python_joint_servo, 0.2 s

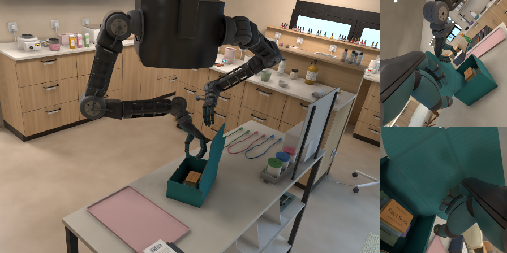R joints 3 23 -88 115 -44 -74 34, 209 52 1044, 44 -23 -87, 61 79 10, 31, tips 15 23 124, 21 69 126, 4 69 125, -12 69 122. L joints -50 60 -74 107 -119 -80 111, -48 211 1060, 58 -3 -82, -69 51 -51, 25, tips 15 -27 124, 21 -67 125, 4 -67 125, -13 -68 122. Torso joints 662. Base. Camera 1311 -389 1770, -84 31 -45, 30 95 11
right.servo_j([0.053, 0.400, -1.537, 2.013, -0.768, -1.286, 0.586])
right.gripper.move(0.031)
right.move_thumb(0.015, 0.023, 0.124)
right.move_index(0.021, 0.069, 0.126)
right.move_middle(0.004, 0.069, 0.125)
right.move_ring(-0.012, 0.069, 0.122)
left.servo_j([-0.869, 1.039, -1.284, 1.861, -2.085, -1.397, 1.930])
left.gripper.move(0.025)
left.move_thumb(0.015, -0.027, 0.124)
left.move_index(0.021, -0.067, 0.125)
left.move_middle(0.004, -0.067, 0.125)
left.move_ring(-0.013, -0.068, 0.122)
torso.move(0.662)
base.move(0.000, 0.000, 0.000)

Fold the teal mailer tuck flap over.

right.servo_j([0.068, 0.418, -1.541, 2.141, -0.809, -1.369, 0.510])
right.gripper.move(0.023)
right.move_thumb(0.016, 0.031, 0.123)
right.move_index(0.020, 0.064, 0.125)
right.move_middle(0.004, 0.067, 0.125)
right.move_ring(-0.012, 0.068, 0.122)
left.servo_j([-0.871, 1.042, -1.284, 1.866, -2.085, -1.398, 1.927])
left.move_middle(0.004, -0.068, 0.125)
torso.move(0.660)
